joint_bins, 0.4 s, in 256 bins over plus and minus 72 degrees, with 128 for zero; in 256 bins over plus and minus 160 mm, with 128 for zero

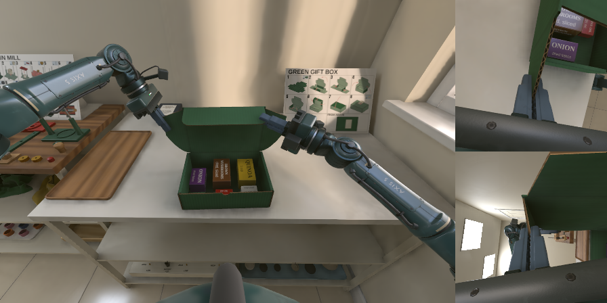R joints 36 44 -36 104 -53 21 10, 553 -102 240, 54 83 15, 27 0 -96, 2. L joints 93 35 -83 61 -71 87 -63, 597 192 190, 3 -41 -91, -100 -1 -3, 2. Torso joints 340. Base. Head 0 39. Camera 115 0 479, 78 0 -63, 0 -100 0

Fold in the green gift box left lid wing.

114 91 160 100 138 172 52 1 128 128 128 128 128 128 128 0 128 128 128 128 128 128
